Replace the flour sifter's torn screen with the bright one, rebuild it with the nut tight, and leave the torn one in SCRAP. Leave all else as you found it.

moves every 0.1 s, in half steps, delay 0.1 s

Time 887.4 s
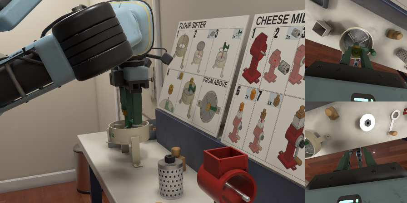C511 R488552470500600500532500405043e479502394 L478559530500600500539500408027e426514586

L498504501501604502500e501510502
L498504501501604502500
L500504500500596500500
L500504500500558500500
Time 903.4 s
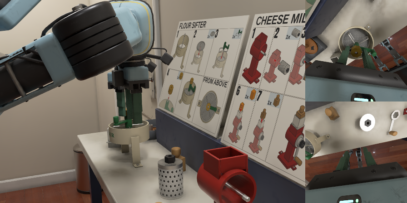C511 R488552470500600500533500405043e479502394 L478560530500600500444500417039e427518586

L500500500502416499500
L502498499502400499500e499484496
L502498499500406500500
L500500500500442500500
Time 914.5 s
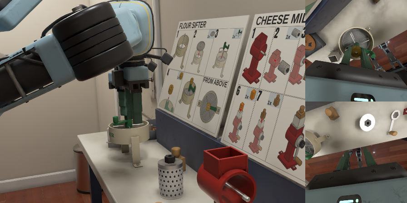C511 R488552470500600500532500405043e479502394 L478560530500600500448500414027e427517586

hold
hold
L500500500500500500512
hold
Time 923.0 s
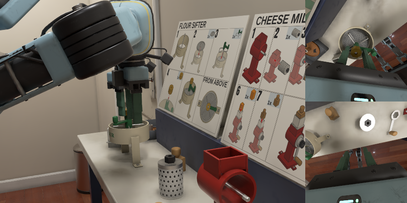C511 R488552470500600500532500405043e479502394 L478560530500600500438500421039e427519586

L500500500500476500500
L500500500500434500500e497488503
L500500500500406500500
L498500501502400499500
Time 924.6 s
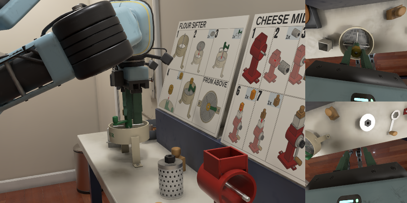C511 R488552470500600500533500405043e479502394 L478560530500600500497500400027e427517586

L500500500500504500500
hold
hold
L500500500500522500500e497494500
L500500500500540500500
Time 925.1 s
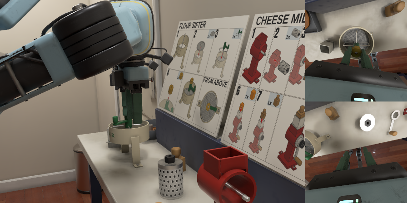C511 R488552470500600500533500405043e479502394 L478560530500600500492500400027e427517586

L500500500500528500500
L500500500500510500500
hold
hold
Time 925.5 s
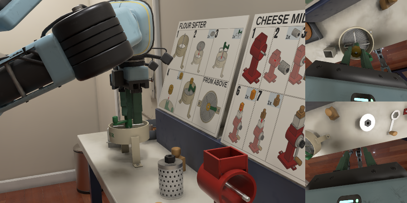C511 R488552470500600500532500405043e479502394 L478560530500600500473500404027e427517586

L500500500498522501500
L500500500498542501500
L500500500500530500500
hold
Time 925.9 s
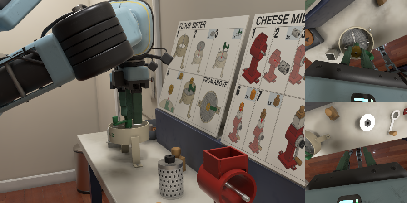C511 R488552470500600500532500405043e479502394 L478560530500600500458500409027e427518586

hold
L500500500500520500500
L500500500500538500500
L500500500500528500500
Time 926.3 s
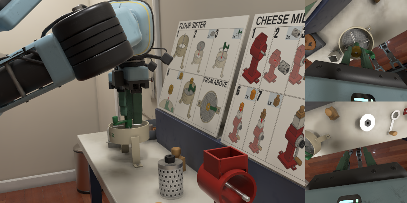C511 R488552470500600500533500405043e479502394 L478560530500600500449500414027e427518586

hold
hold
L500500500500500500512
hold
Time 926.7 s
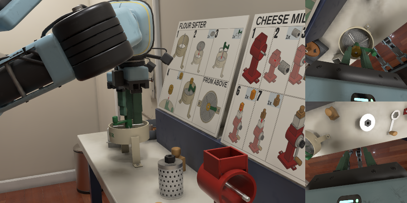C511 R488552470500600500533500405043e479502394 L478560530500600500438500421027e427518586

hold
hold
L500500500500492500500
L500500500500456500500
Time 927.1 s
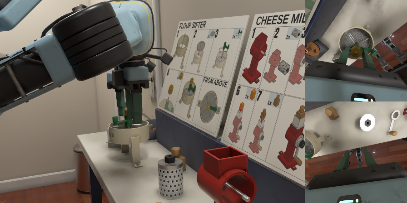C511 R488552470500600500533500405043e479502394 L478560530500600500438500421039e427518586

L500500500500418500500
Re500500500 L500500500500400500500e497486500
L500500500500404500500
L500498500500442500500
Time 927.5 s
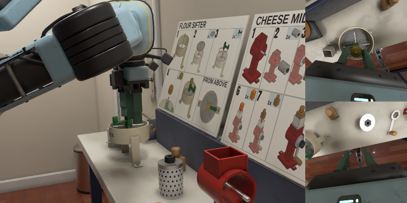C511 R488552470500600500532500405043e479502394 L478560530500600500486500401039e427517586

L500500500500480500500
L500500500
L500500500500500500461
L500500500500502500500
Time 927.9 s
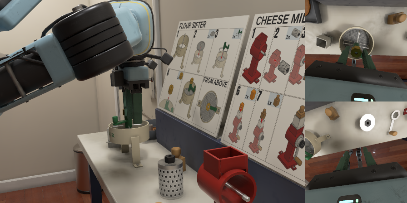C511 R488552470500600500532500405043e479502394 L478560530500600500513500401039e427516586

hold
hold
L500500500500504500500
L500500500500522500500
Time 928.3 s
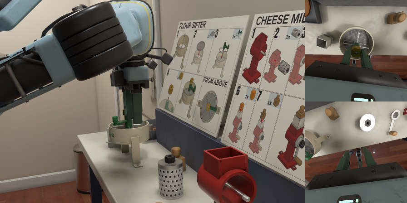C511 R488552470500600500533500405043e479502394 L478560530500600500512500401027e427516586

L500500500500538500500
L500500500500528500500
L500500500500510500500
hold
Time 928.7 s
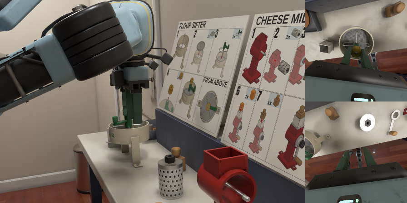C511 R488552470500600500533500405043e479502394 L478560530500600500493500400027e427517586

hold
L500500500500522500500
L500500500500540500500
L500500500500530500500
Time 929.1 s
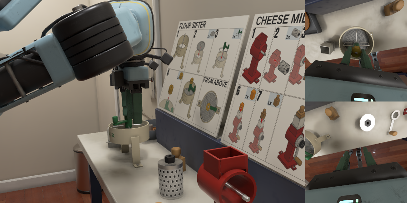C511 R488552470500600500532500405043e479502394 L478560530500600500485500401027e427517586

hold
hold
L500500500500522500500
L500500500500540500500
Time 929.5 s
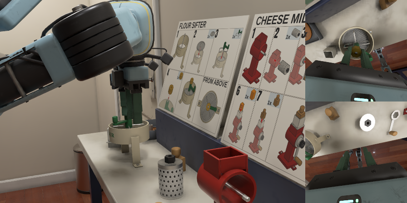C511 R488552470500600500532500405043e479502394 L478560530500600500472500404027e427518586

L500500500500530500500e501498502
hold
hold
hold
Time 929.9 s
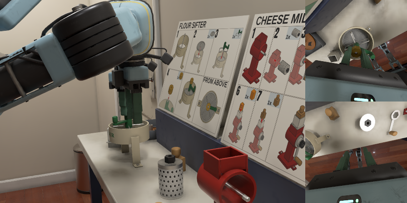C511 R488552470500600500532500405043e479502394 L478560530500600500453500412027e427518586

L500500500500520500500
L500500500500536500500
L500500500500526500500
hold
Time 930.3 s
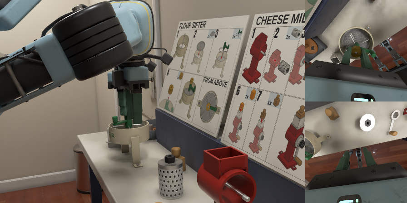C511 R488552470500600500533500405043e479502394 L478560530500600500442500419027e427518586

hold
L500500500500500500512
hold
hold
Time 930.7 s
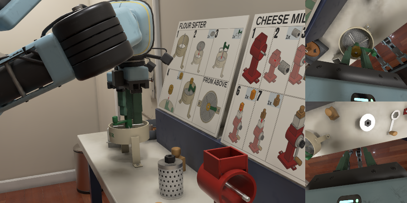C511 R488552470500600500532500405043e479502394 L478560530500600500438500421034e427518586

hold
L500500500500492500500
L500500500500456500500
L500500500500418500500e500490500
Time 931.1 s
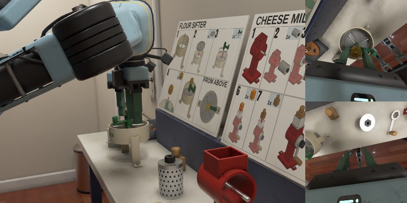C511 R488552470500600500532500405043e479502394 L478560530500600500440500420039e427518586

L500500500500402500500
L500500500500406500500
L500500500500440500500
hold
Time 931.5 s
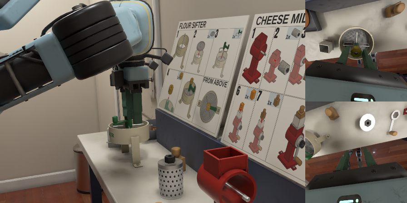C511 R488552470500600500532500405043e479502394 L478560530500600500503500400039e427517586

hold
L500500500500500500461
hold
hold
